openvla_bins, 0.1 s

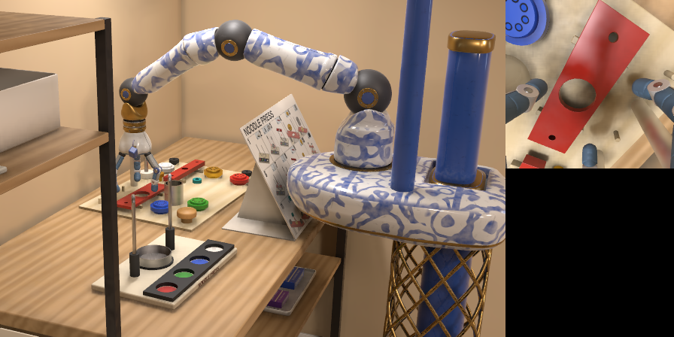R -314 41 2002, -2 95 31, -91 -15 39, 96, tips 0 -56 146, 49 28 147, -48 28 147. Base. Camera 725, 3 -95 -31

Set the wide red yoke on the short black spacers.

128 132 129 128 128 128 172 128 128 128 128 128 128 128 128 128 128 128 128
